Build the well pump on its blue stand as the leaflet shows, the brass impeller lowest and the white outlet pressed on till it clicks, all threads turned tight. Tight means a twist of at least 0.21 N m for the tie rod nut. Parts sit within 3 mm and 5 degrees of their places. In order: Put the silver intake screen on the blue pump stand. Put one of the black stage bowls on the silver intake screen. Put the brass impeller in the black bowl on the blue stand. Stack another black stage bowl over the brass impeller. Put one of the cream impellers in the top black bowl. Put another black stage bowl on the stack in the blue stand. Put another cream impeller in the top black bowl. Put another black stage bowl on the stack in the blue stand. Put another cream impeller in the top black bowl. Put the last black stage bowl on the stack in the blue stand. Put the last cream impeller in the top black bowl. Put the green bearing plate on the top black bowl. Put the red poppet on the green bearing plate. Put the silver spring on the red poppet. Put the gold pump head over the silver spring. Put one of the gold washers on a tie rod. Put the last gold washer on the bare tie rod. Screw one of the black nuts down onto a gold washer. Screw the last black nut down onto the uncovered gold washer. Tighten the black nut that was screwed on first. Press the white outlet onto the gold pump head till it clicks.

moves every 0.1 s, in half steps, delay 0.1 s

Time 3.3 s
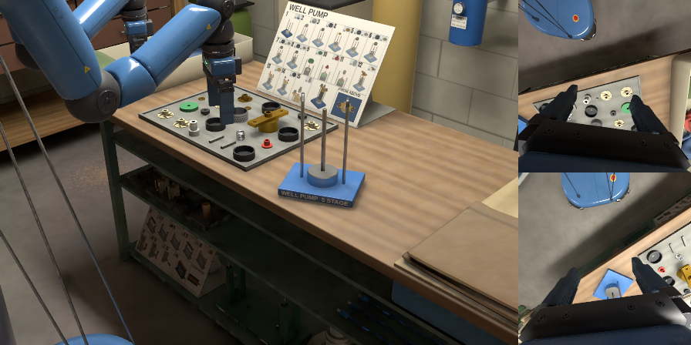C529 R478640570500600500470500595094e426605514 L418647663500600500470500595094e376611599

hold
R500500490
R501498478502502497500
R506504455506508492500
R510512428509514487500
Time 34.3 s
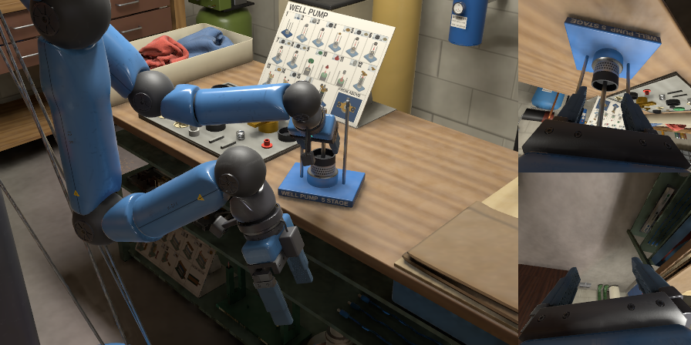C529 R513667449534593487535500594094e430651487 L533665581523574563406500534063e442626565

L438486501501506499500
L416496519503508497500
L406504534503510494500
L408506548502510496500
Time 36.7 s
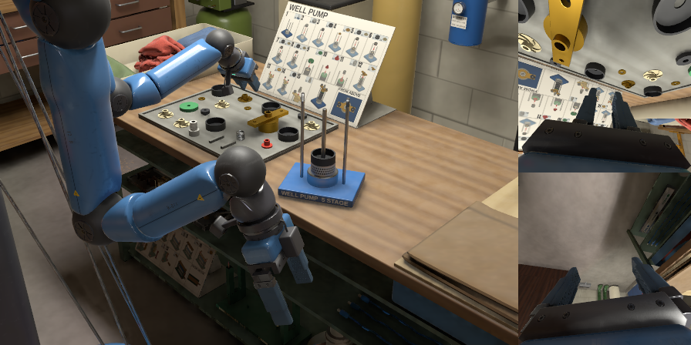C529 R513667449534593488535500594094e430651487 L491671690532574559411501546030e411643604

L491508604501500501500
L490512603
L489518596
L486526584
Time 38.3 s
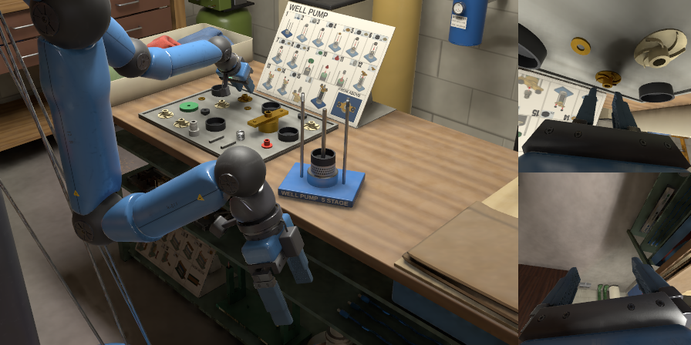C529 R513667449534593487535500594094e430651487 L487689724531575559411500546030e420627629

L499512499
hold
hold
L500498500500500500483
hold
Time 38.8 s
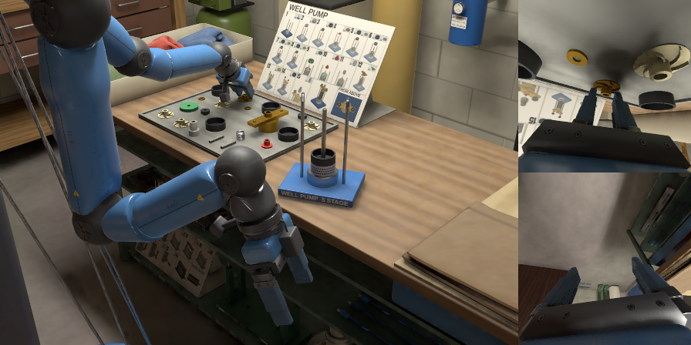C529 R513667449534593487535500594094e430651487 L487691724531574559411500546030e420627629

hold
L500500500
hold
hold
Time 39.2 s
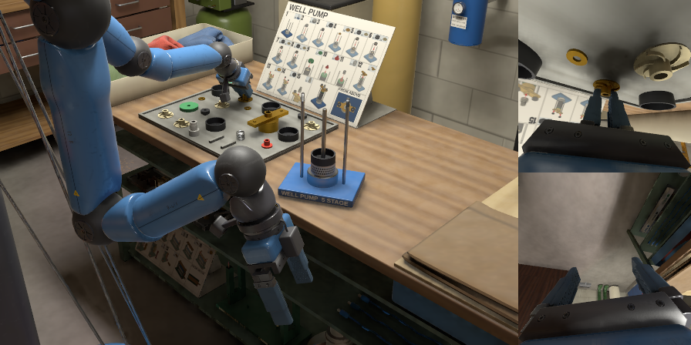C529 R513667449534593487535500594094e430651487 L487691724531574559411500546016e420627629

hold
L500500500500500500496
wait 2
L500484500
L501468499
L505452487
L508446471
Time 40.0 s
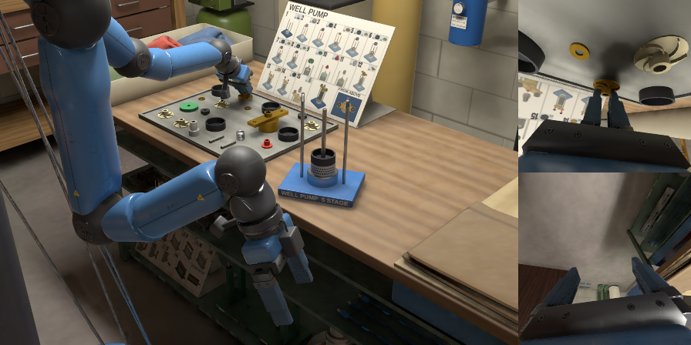C529 R513667449534593487535500594094e430651487 L487687724531575559411500546016e419629627

L517444445
L526448420500498500500
L530452409
L531456405500496500500
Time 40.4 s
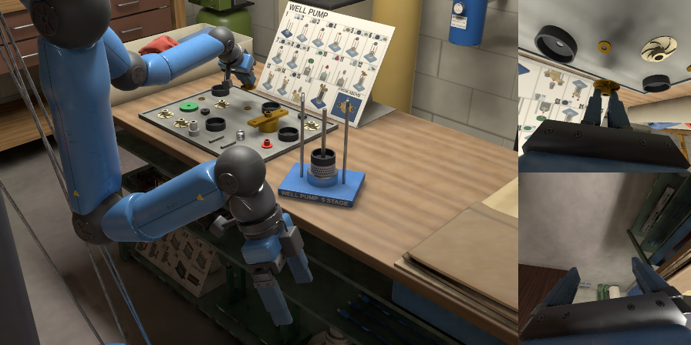C529 R512667449534593487535500594094e430651487 L491676713530574559411500546016e418634620

L532458403
L532458403501498501500
L532458406501498501500
L532458406500496500500
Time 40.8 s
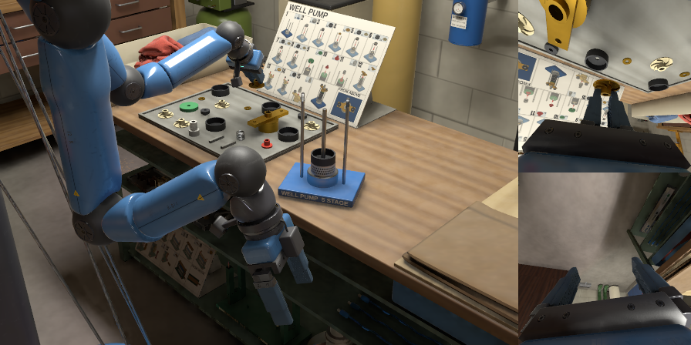C529 R513667449534593487535500594094e430651487 L498666689529574561410499544016e418639607

L532458403
L532458403500496500500
L532458403
L532458403500498500500
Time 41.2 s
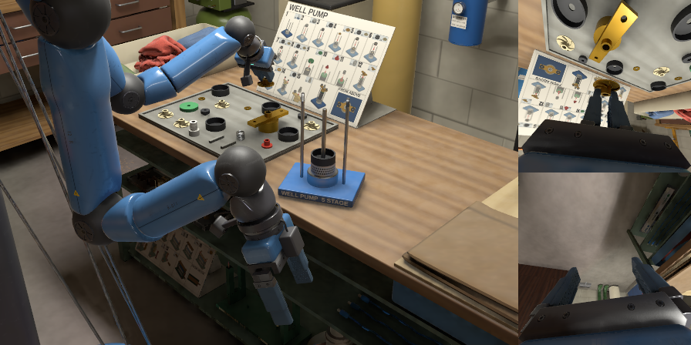C529 R513667449534593487535500594094e430651487 L504658671527574561409499542016e420640601

L532460403500496500500
L532460403
L532460403500498500500
L531460405500496500500
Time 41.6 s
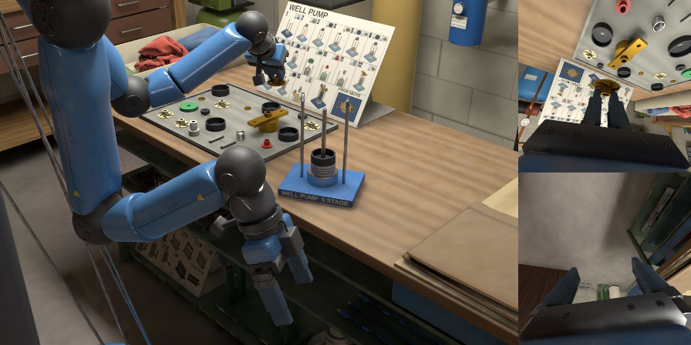C529 R513667449534593487535500594094e430651487 L512648647526574562408499539016e427638592

L531458405
L532458406501498501500
L532456406501498501500
L531454408500496500500
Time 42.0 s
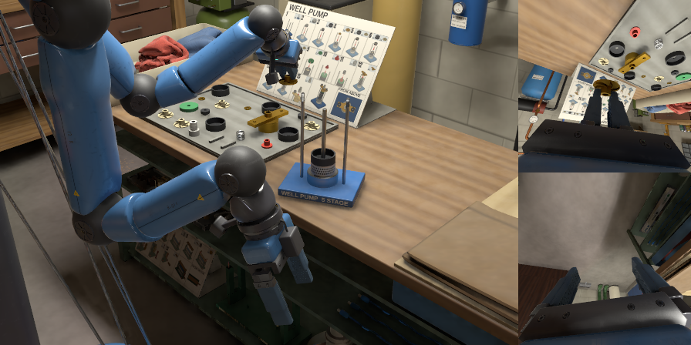C529 R513667449534593487535500594094e430651487 L518640629524574563407499537016e434634586

L531456405
L531458405500498500500
L530466403500498500500
L530478400
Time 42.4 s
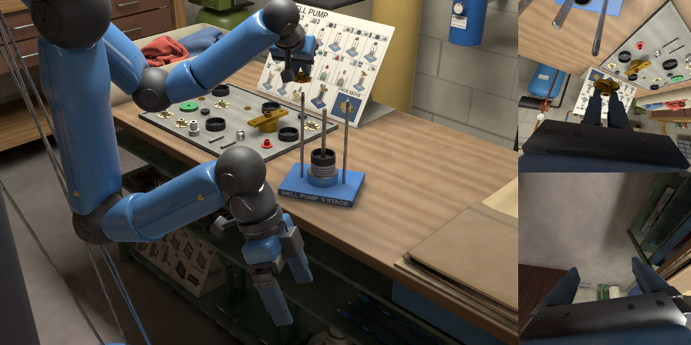C529 R513667449534593487535500594094e430651487 L525630608523573564406498535016e443627576

L527502400499498499500
L524524406
L516540430499500499500
L514546459
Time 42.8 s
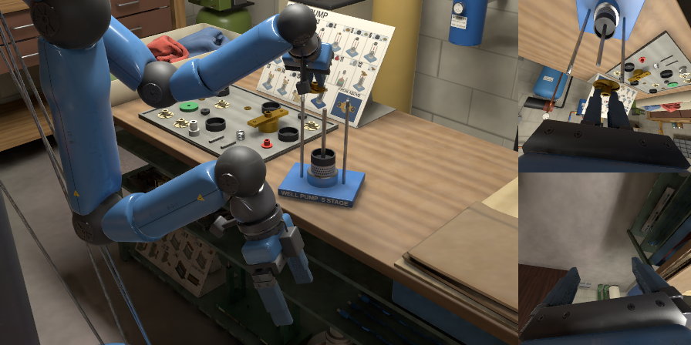C529 R513667449534593487535500594094e430651487 L531631584522574564406499534016e447620564

L514536500
L517522533497500500500
L516514543
L512508536
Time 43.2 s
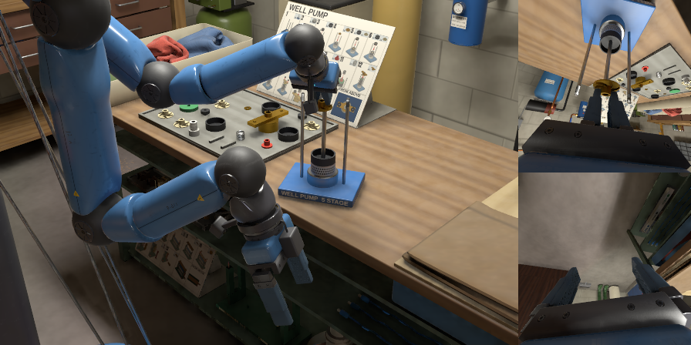C529 R513667449534593487535500594094e430651487 L535638586522574563406500533016e448620566

L505504517
L500500506
hold
hold
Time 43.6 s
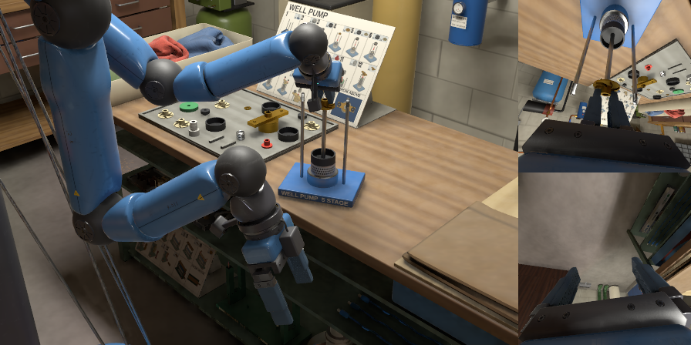C529 R513667449534593487535500594094e430651487 L536639589522574563406500534016e448620568

L500504500
L501510501
L501518501
L500528500
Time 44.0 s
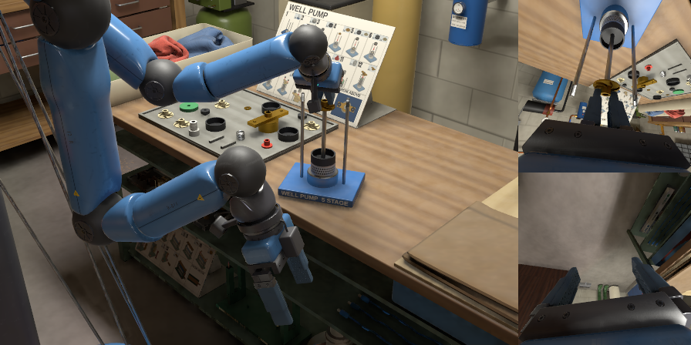C529 R513667449534593487535500594094e430651487 L536640589522574563406500534016e448620568

L499548499
L500568500
L500584500
L500590500
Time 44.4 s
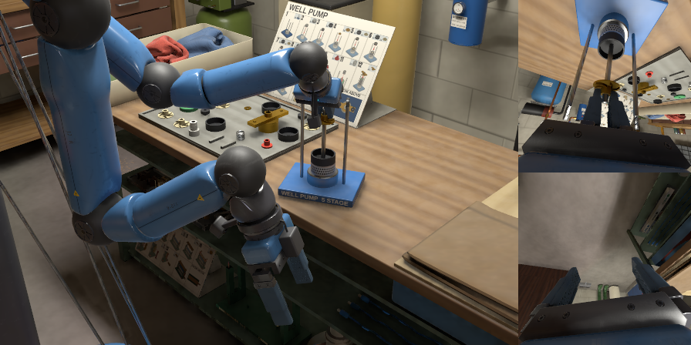C529 R513667449534593487535500594094e430651487 L536653589522574563406499533016e446623568

L500584500
L500574500
L500552500
L499530499499502499510
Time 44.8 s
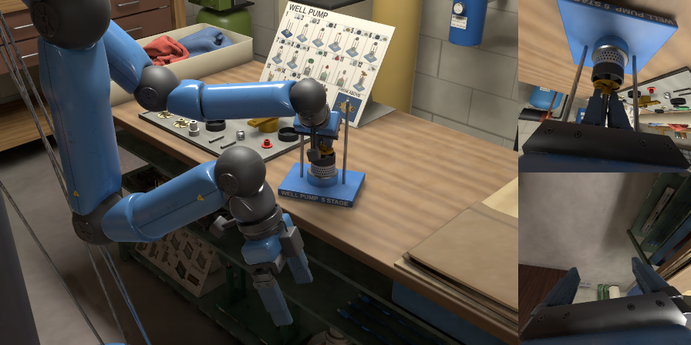C529 R512667449534593487535500594094e430651487 L536669589522574563406500534016e445624568

L499512499500500500508
L499504501500500500500
hold
hold
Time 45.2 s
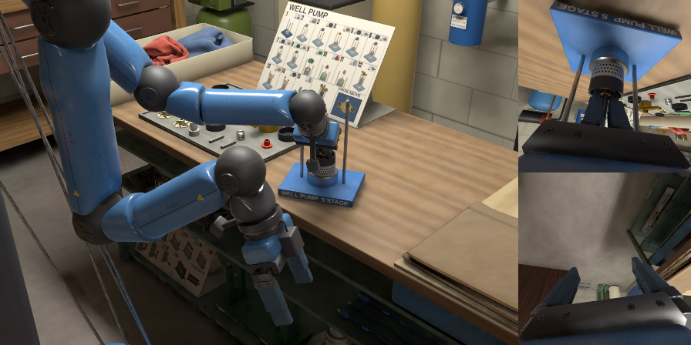C529 R513667449534593487535500594094e430651487 L536674590523574563406500534022e444624568

hold
hold
hold
L496490490
L492476480
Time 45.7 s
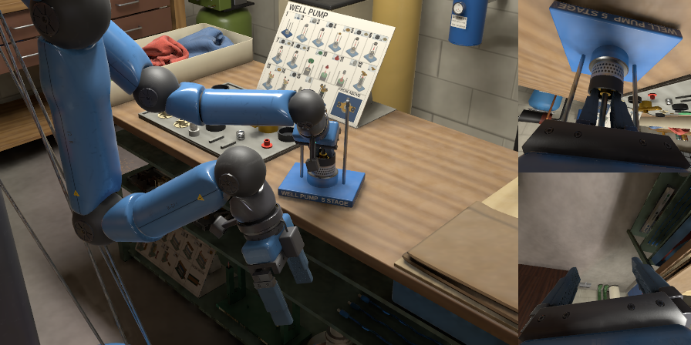C529 R513667449534593487535500594094e430651487 L536673589523574563406500534024e444624568

L490462469
L481456463500500500540
L461466471500498500540
L440482486501496499540
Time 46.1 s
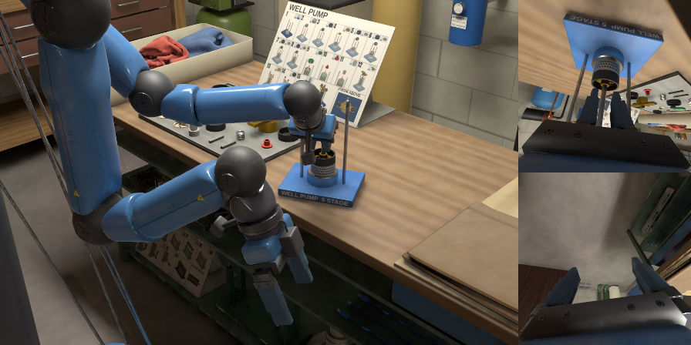C529 R513667449534593487535500594094e430651487 L531665582523574563406500534024e440627565

L417492499501494499540
L401498511503490500535
L399502530503486500500
L405504545501484501500
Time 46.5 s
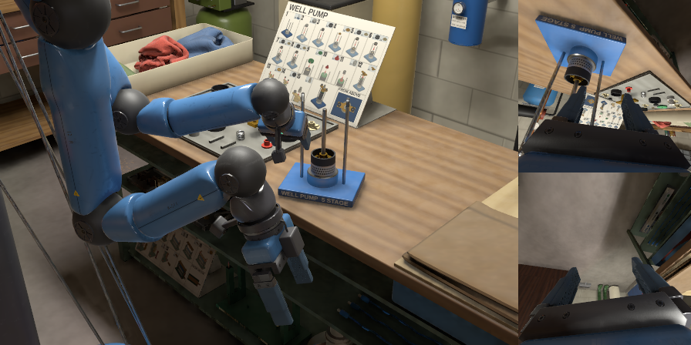C529 R513667449534593487535500594094e430651487 L514664583520574565404501529070e429636567

L418506564500480503500
L428506579500478503500
L439506590501476504500
L448506596501478504500
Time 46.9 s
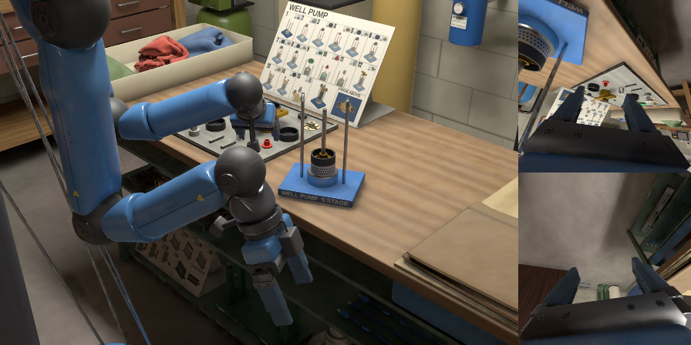C529 R513667449534593488535500594094e430651487 L497665597510574567401500515070e417644573

L455506598500480503500
L458508598499480501500
L460510598499482501500
L462510599500484500500
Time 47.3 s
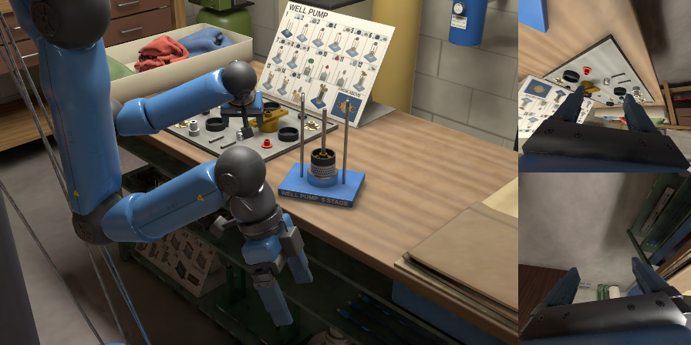C529 R513667449534593488535500594094e430651487 L487667619498575567400498500070e412646580

L463512598501486499500
L463514598501488499500
L463514598501488499500
L463514598501488499500
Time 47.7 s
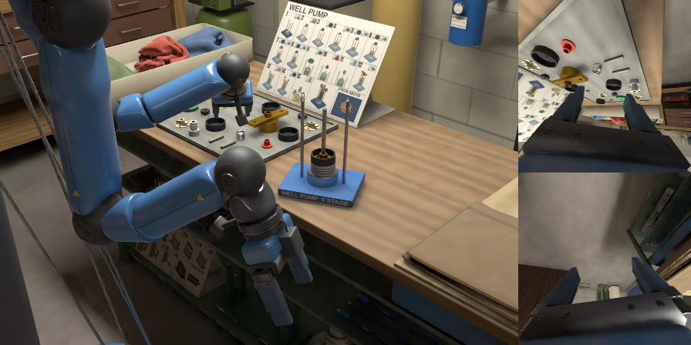C529 R513667449534593488535500594094e430651487 L479670641492575566401499489070e408647586

L463514598501490499500
L465516597501490499500
L465520591501492499500
L468524580501494499500
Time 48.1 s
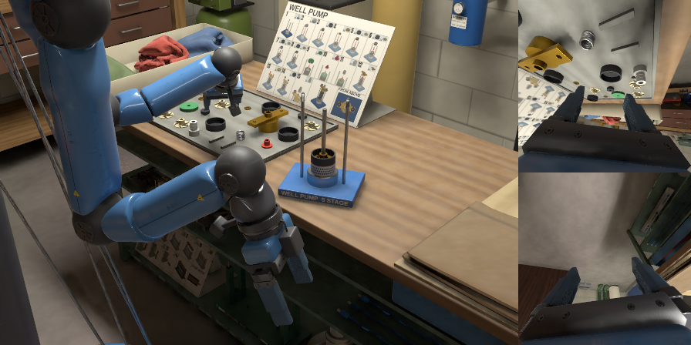C529 R513667449534593487535500594094e430651487 L469674665487574565402500480070e406647593

L474524554
L484520529500498500500
L493512510
hold
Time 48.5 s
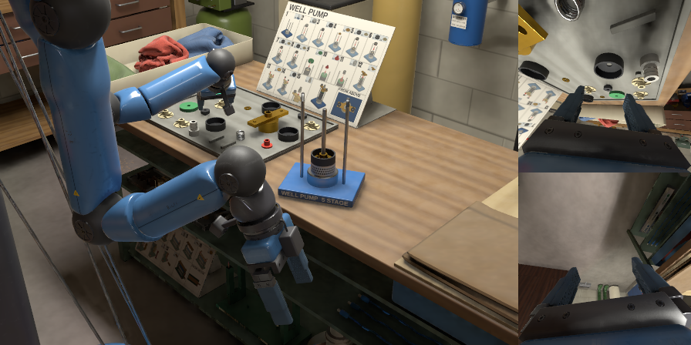C529 R512667449534593487535500594094e430651487 L465678673485575565402500478070e406647595

hold
hold
L500512500
L499526501
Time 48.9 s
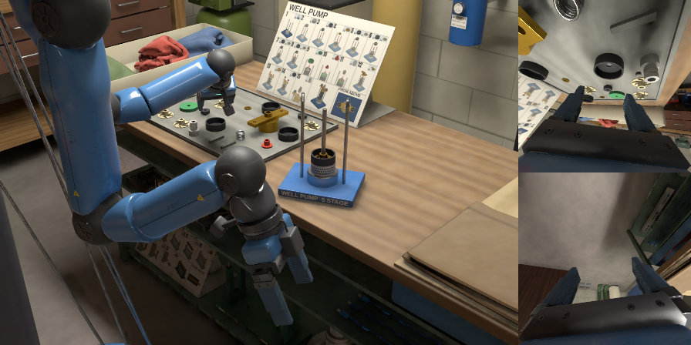C529 R513667449534593487535500594094e430651487 L465679673485574565402500478070e405647595

L499542501
L500552500
L500544500
L500528500
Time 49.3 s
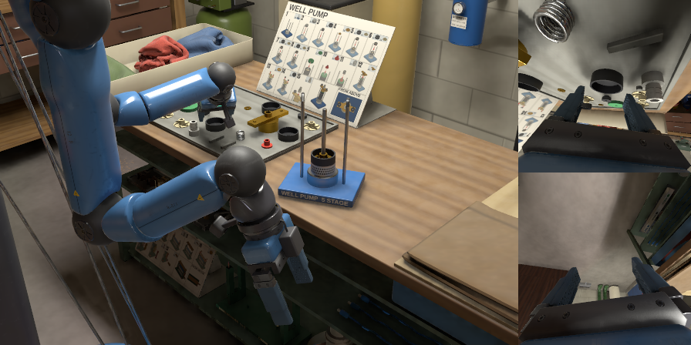C529 R513667449534593487535500594094e430651487 L465688673485574565402500478070e405647595

L500512500
L499504499
hold
L500500500500500500482
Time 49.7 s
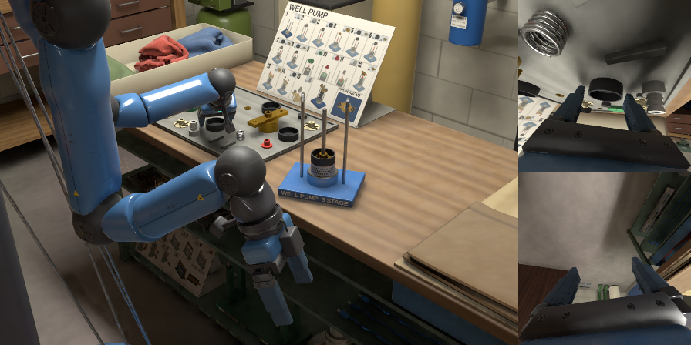C529 R513667449534593487535500594094e430651487 L465691673485574565402500478070e405647595

hold
L500498500
hold
hold
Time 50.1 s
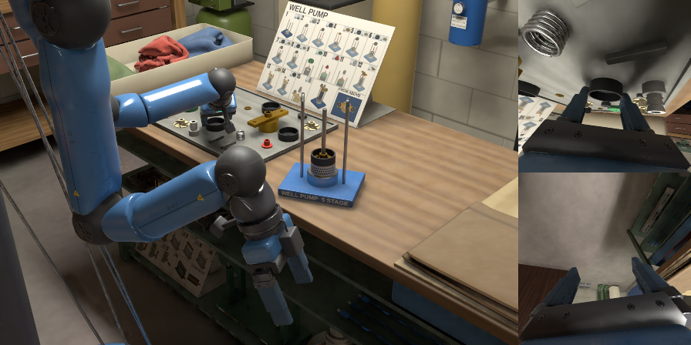C529 R513667449534593487535500594094e430651487 L465691673485574565402500478057e405647595

hold
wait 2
L500486500
L501470499
L505456487500502500500
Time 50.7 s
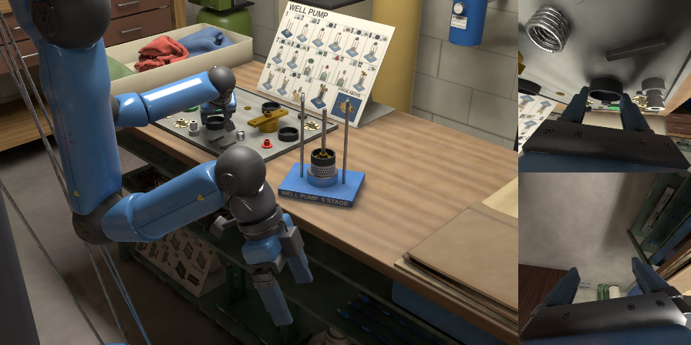C529 R513667449534593487535500594094e430651487 L465689673485574565402500478057e405647595

L511448473501504499500
L523450448501508499500
L532454423503514500500
L536456413503516500500
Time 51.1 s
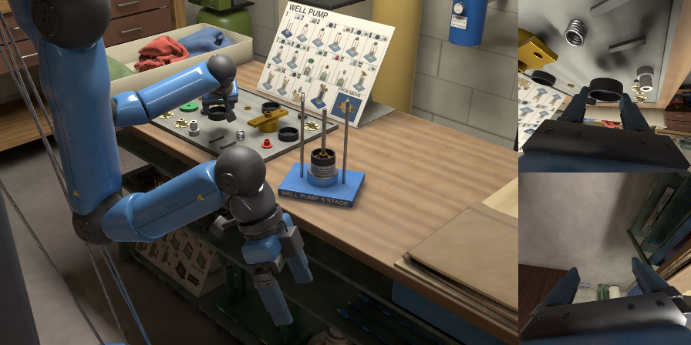C529 R512667449534593487535500594094e430651487 L469678664489574566401501483057e404647592

L538458409501516499500
L539460408501516499500
L541460409503518497500
L541458409503518497500
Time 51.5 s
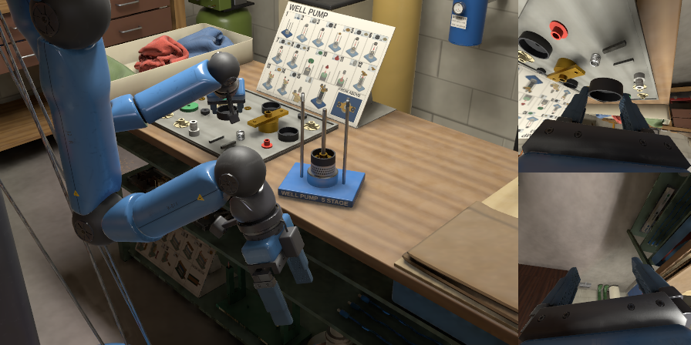C529 R513667449534593487535500594094e430651487 L478669644499573569400502496057e403648587

L539458408501518499500
L539458408501518499500
L542460408501518499500
L542462408501518499500
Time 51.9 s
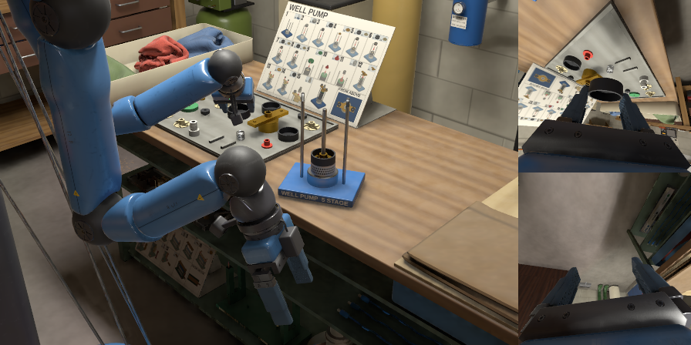C529 R513667449534593487535500594094e430651487 L486660624509571569401503510057e406648582

L544460409500518497500
L544462409500518497500
L545462411501516499500
L551462414501516499500
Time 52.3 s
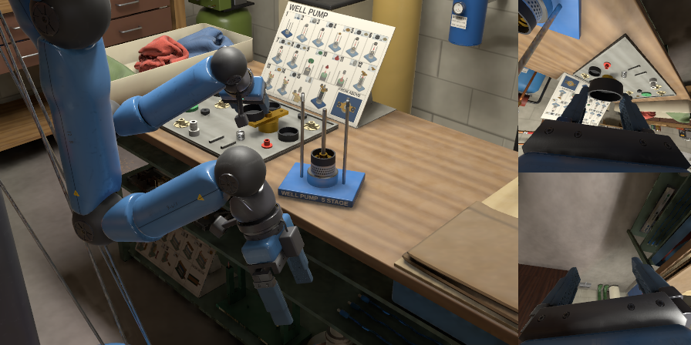C529 R513667449534593487535500594094e430651487 L496651604520570568403505523057e412646577

L556464417500516500500
L566464424499512501500
L577464436497508503500
L588466450496506504500
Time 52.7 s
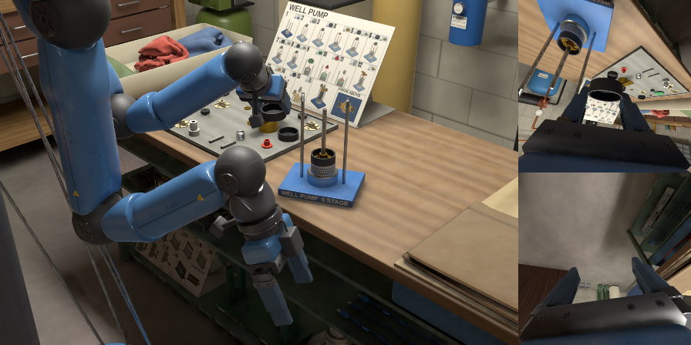C529 R512667449534593487535500594094e430651487 L509643586526570566406504533057e424640569

L592470463494504505500
L588476483494502505500
L578482501497500506500
L556496524
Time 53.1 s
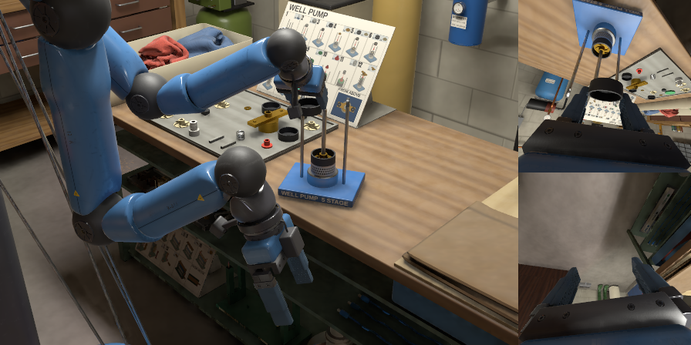C529 R513667449534593487535500594094e430651487 L528637580523574563406501534057e442626563

L534506545
L518512546499500499500
L512508536
L505504520
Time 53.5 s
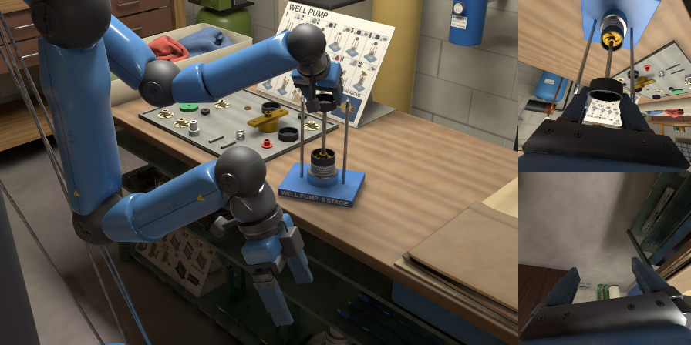C529 R513667449534593487535500594094e430651487 L536639587523574563406500534057e448620566

hold
L500500500
hold
L500500500
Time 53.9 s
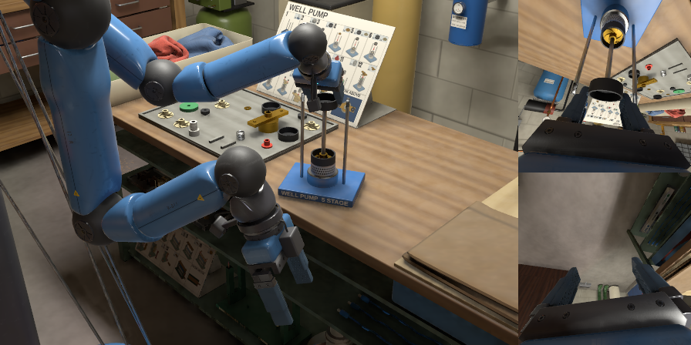C529 R513667449534593487535500594094e430651487 L536639589523574563406500534057e448620567

L499504499
L500508497
L500516497
L500526500
